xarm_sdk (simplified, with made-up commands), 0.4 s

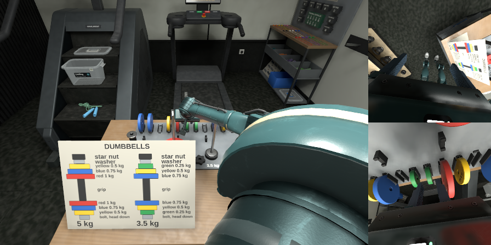R 538 -604 96, 39 -44 -81, 75 66 0, 32. L 547 180 496, 0 0 -100, 0 -100 0, 110. Base. Head -49 39. Camera 86 -65 657, 51 -59 -63, -75 -66 0
right.set_servo_cartesian([538.2, -603.6, 95.9, 179.9, 35.9, 131.6])
right.set_gripper_position(250)
left.set_servo_cartesian([546.8, 179.7, 496.3, 180.0, 0.0, 0.0])
left.set_gripper_position(850)
base.move(0.0, 0.0, 0.0)
head.move(-48.8, 38.9)

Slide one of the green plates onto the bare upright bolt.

right.set_servo_cartesian([543.1, -610.4, 81.5, 180.0, 36.0, 131.8])
left.set_servo_cartesian([546.9, 179.6, 496.4, 180.0, 0.0, 0.0])
base.move(0.1, 0.1, 0.0)
